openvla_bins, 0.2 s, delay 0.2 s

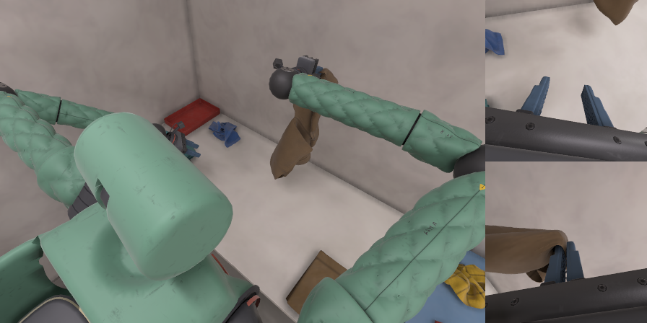R 253 -304 884, 65 -40 65, 13 -79 -61, 4. L -216 -52 1237, 73 31 60, 24 71 -66, 49. Base. Camera 1124, 0 -68 -73

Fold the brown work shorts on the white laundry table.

128 128 128 128 128 128 0 128 128 128 128 128 128 114 128 128 128
